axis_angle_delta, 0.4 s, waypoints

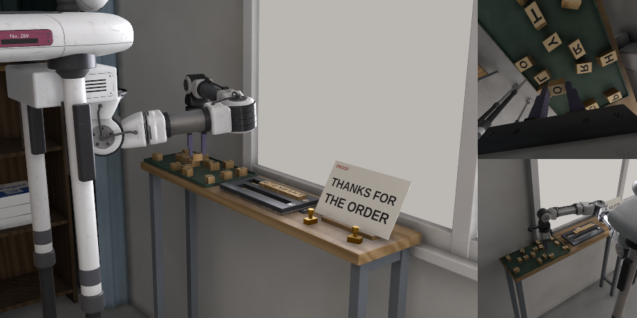R 668 224 75, 1 1 -100, 94 -34 0, 31. Base. Camera -407 -1441 564, 58 77 -25, 80 -60 0

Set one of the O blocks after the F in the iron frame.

position: 3.1 -15.8 0.0; rotation: -0.03 0.00 1.00 12.0; gripper: 0.0
